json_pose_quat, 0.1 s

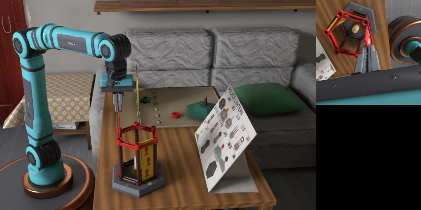R 573 -286 325, 0 0 -100, -96 -29 0, 3. Base. Camera 944 -1379 931, -18 87 -46, 98 21 0
{"arm": {"position": [0.573, -0.286, 0.325], "rotation": [0.000, 0.803, -0.596, 0.000], "gripper": 0.003}, "base": [0.000, 0.000, 0.000]}

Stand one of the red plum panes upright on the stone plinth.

{"arm": {"position": [0.572, -0.286, 0.270], "rotation": [0.000, 0.803, -0.596, 0.001], "gripper": 0.000}}
